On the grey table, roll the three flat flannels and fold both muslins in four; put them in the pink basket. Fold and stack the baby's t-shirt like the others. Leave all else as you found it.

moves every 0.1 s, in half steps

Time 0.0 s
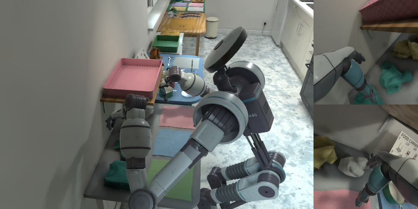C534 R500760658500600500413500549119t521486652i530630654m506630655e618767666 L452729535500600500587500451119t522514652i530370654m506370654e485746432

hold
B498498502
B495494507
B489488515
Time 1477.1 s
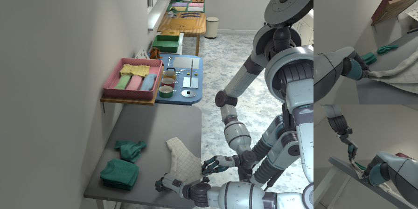C534 R567786510421560489441420492000t520552653i529565655m506561654e614743629 L506774476459584537577553465000t517443653i532437655m503435656e646705405

R498480502500496496500 L502490500
R496462506497494490500e480484529 L506480500500500498500
R495450510495492486500e477478538 L508472499
R495456512495492486500e481480539 L510474499
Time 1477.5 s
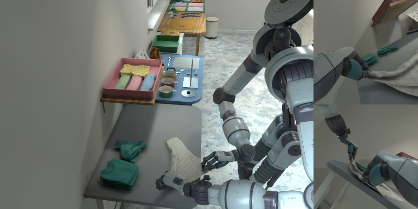C534 R566779511426565484435424491000t520553653i529565655m506561655e611741634 L507770476460584537578552465000t517443653i532437655m503435656e645699401

R491456517495494486500e485482539 L512474499498500496500
R489460521495496486500e485482539 L512472499498502494500
R486460523495496484500e485478539 L510470499497502492500
R484464525495496484500e487478541 L512474499497502492500
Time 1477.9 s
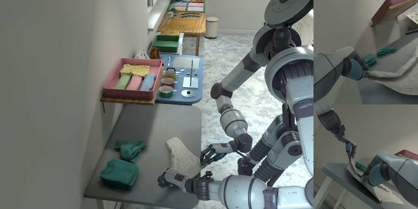C534 R564771515434572479428431491000t520553653i529565655m506561655e608737642 L510765475464586535580548464000t517443653i532437655m503435656e639685394

R484462527495496484500e487476541 L510468497496502494500
R484462527495496486500e487476541 L514472499497502492500
R484462527495496486500e487474541 L512470499497502492500
R484464527497498484500e487474539 L512470499497502492500
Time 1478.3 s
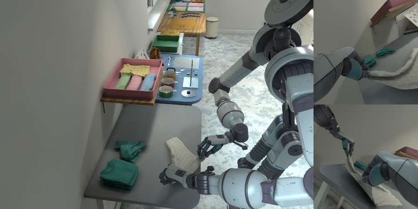C534 R561763520442578475422438491000t520553653i529565655m506561655e605732651 L513759475469589534581544462000t517443653i532437655m503435656e632669388

R482464529497498484500e485472539 L512470499496502494500
R484464527495496484500e485470539 L514472499496502494500
R482462527495496484500e485470539 L512470499497502492500
R484460523495496484500e486468535 L512466499497502492500
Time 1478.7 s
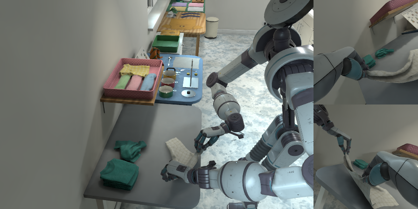C534 R558756525452583472415448491000t520553653i529565655m506562655e602726659 L516753475473591532583539460000t517443652i532437655m503435656e626654386

R482460523495498484500e484470531 L512466499497502492500
R481458521495500484500e484470527 L512464499495502492500
R479460521495500484500e484472525 L514464499495502490500
R479456517495500484500e482470523 L512458499495502490500
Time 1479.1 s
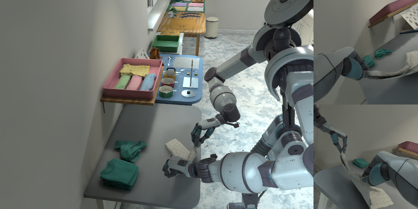C534 R555748530461586468410457492000t520553653i529566655m506562655e599720665 L518745474479593530584533458000t517443652i532437655m503435656e623641385

R479458517495500484500e481470521 L514462499497502488500
R477456518495502484500e481470519 L514462501497502490500
R477456518495502484500e481468521 L512462501495502490500
R477456518495500484500e479466521 L512460501495502490500e469410516
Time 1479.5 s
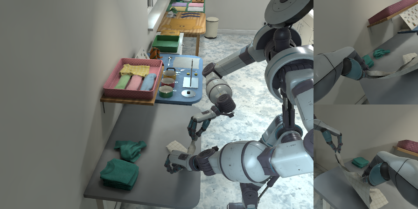C534 R551739533470589465406466494000t520553653i529566655m506562655e595713669 L521738474485595527586526456000t517443652i532437655m503435656e619627386

R479458519493500482500e481466521 L512460503495502490500e469410520
R479458519493502482500e481466521 L512460501497502490500e473414522
R479456517495502484500 L512460501497502490500e476416524
R479454515495500484500 L512460499495502490500e480418525
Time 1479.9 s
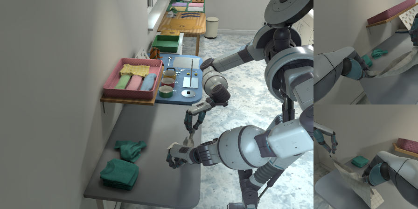C534 R547731536480590462403477496000t520553653i529566655m506562655e591706673 L524730474492596525587519454000t517443652i532437655m503435656e614610390

R481456515495500484500 L512460501495502490500e480420529
R481456515495500484500 L510460501497502490500e482422531
R485454513495500486500 L506458502497500490500e486424531
R487454509497502486500 L506454500495500490500
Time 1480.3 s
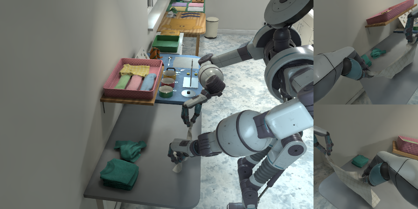C534 R544722539490590458401487497000t520553653i529566655m506562655e588699676 L526721475498597523588513454000t517443652i532437655m503435656e611594396

R488454507497502488500 L506454500495500490500
R490454505497502488500 L506454500495500490500
R490452505497500488500 L504454500497500490500
R492452503497500488500e474466500 L502452500497500492500
